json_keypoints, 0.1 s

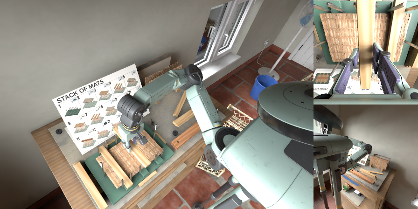R 508 262 161, 0 0 -100, -1 100 0, 29. Base. Camera 189 498 891, 43 -49 -76, -66 -75 11
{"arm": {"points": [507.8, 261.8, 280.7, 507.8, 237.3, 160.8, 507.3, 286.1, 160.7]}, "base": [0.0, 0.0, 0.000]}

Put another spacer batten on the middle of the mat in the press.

{"arm": {"points": [508.6, 261.6, 262.5, 508.4, 251.5, 142.5, 508.2, 271.4, 142.5]}, "base": [0.0, -0.1, 0.000]}
